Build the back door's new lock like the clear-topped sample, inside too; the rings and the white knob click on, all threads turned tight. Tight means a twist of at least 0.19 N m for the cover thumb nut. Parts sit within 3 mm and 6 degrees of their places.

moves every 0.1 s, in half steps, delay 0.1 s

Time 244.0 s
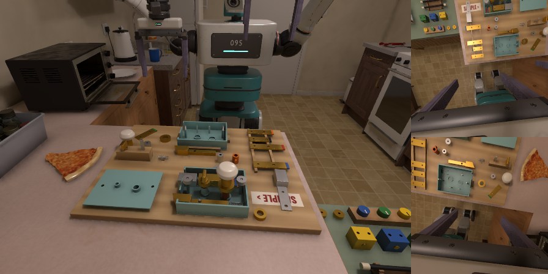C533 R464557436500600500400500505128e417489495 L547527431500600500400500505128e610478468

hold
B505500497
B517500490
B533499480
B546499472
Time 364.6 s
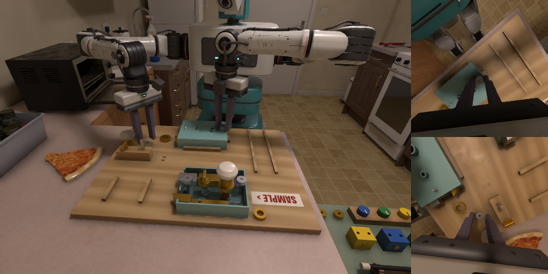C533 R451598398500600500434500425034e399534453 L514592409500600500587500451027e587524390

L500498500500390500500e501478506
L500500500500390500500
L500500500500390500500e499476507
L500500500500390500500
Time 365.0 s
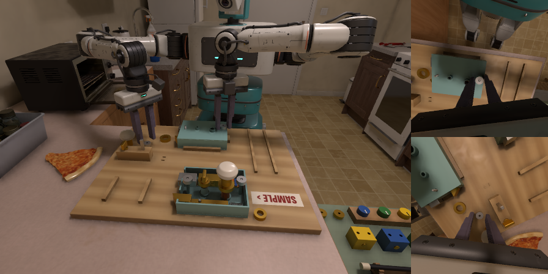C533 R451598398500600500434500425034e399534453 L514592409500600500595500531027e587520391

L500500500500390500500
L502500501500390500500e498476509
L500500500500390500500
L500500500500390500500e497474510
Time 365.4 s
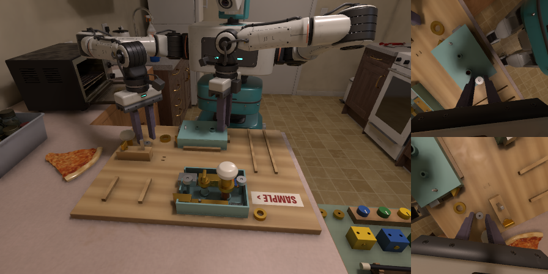C533 R451599398500600500434500425034e399534453 L514592409500600500551500586027e587515393

L500500500500390500500
L500498500500390500500e498472512
L500500500502390501500
L500500500500390500500e497472513
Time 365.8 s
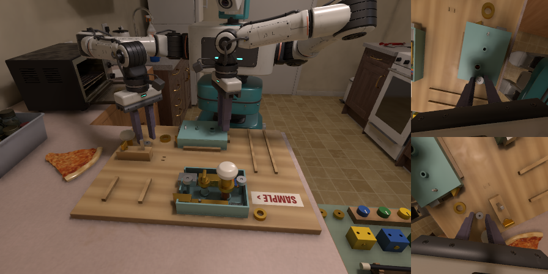C533 R451598398500600500434500425034e399534453 L514592409500600500461500592027e586509395

L500500500501390498500
L500498500500390500500e493468518
L500500500500390500500
L499500502500390500500e493466521
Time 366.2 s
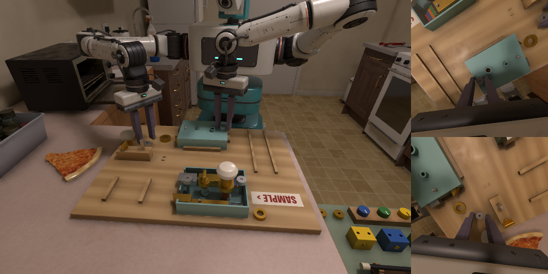C533 R451599398500600500434500425034e399534453 L514592409500600500406500533027e585503398

L500500500500390500500
L500500500500390500500e494464523
L500500500500390500500
L500500500500396500472
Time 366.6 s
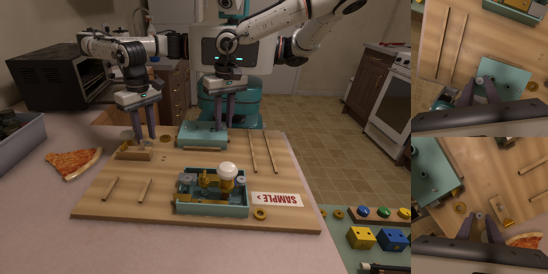C533 R451598398500600500434500425034e399534453 L514592409500600500412501453027e583496403

L500500500499430502500
L500500500499466502500
L500500500500488500500
hold
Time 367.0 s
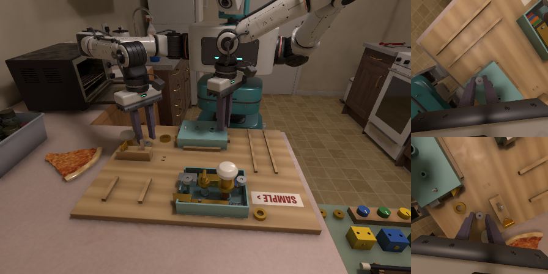C533 R451598398500600500434500425034e399534453 L514592409500600500441500419022e581491406

hold
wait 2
L500500500500546500500e505510491
L500500500500592500500
L500500500500608500500
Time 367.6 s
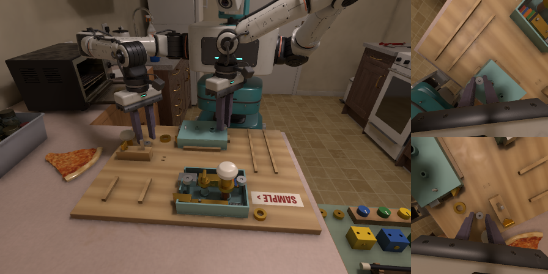C533 R451598398500600500434500425034e399534453 L514592409500600500424500435022e581492406

L500500500500608500500e512534476
L500500500500608500500
L502500501501610498500e509532479
L502500501501610498500
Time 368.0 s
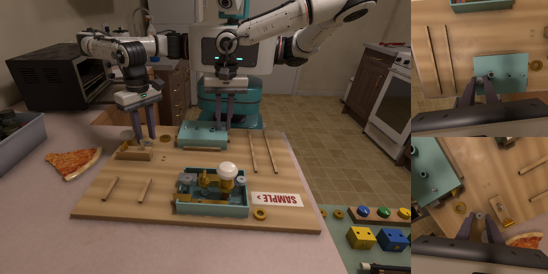C533 R451598398500600500434500425034e399534453 L514592409500600500401500511022e584500400

L502500501500610500500e506528484
L502500501500608500500
L502498501500608500500
L502498501501610498500e502526488
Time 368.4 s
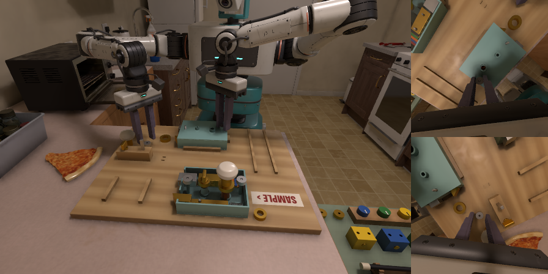C533 R451598398500600500434500425034e399534453 L514593409500600500440500580022e586506396

L503498500501610498500
L503498500500610500500
L500498500500610500500e502522491
L500498500500608500500
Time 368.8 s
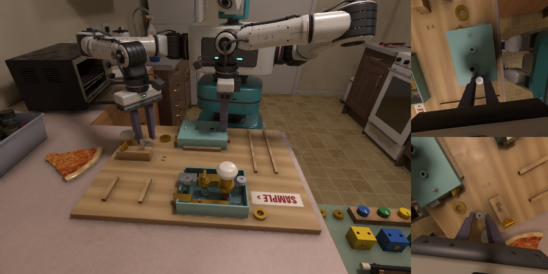C533 R451598398500600500434500425034e399534453 L514593409500600500519500598021e586513393

L500498500500608500500
L500498500500610500500e501518493
L500498500500610500500
L500498500500610500500
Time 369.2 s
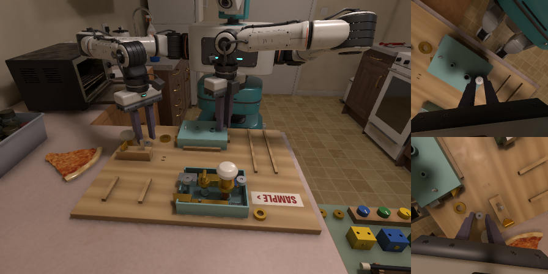C533 R451598398500600500434500425034e399534453 L514593409500600500585500553021e586518392

L500498500500610500500e501518496
L500498500500610500500
L502498501500612500500
L502498501500614500500e501516496
